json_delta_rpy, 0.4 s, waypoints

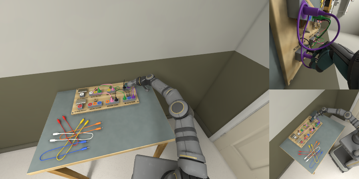R 648 316 62, 64 47 -60, -53 84 9, 0, tips 13 31 90, 16 46 91, 5 37 56. Base. Camera 14 168 655, 70 10 -71, 15 -99 0

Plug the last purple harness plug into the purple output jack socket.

{"arm": {"position": {"x": 2.4, "y": 0.7, "z": -3.2}, "rotation": {"roll": -0.7, "pitch": 0.5, "yaw": 0.2}, "thumb": {"thumb_x": 2.3, "thumb_y": 7.3, "thumb_z": -2.9}, "index": {"index_x": 1.9, "index_y": -9.8, "index_z": -3.5}, "middle": {"middle_x": 0.0, "middle_y": 0.0, "middle_z": -1.6}}, "base": {"forward": -0.1, "left": 0.0, "turn_left": 0.0}}
